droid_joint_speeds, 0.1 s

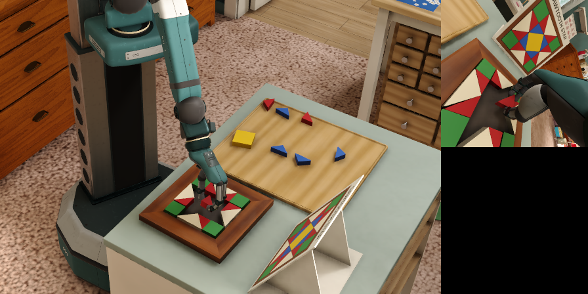R joints 8 45 101 -7 -24, 673 -82 62, 7 -26 -96, 98 20 2, 24, tips 15 27 124, 24 67 125, 6 66 125. Torso joints 644. Base. Camera 1789 -756 1352, -64 41 -65, 51 86 4

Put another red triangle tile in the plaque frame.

[0.00, 0.00, 0.02, -0.02, 0.00, 0.90, 0.000, 0.000, 0.000, 0.000, 0.000, 0.000, 0.000, 0.000, 0.000, 0.000, 0.000, 0.000, 0.00]
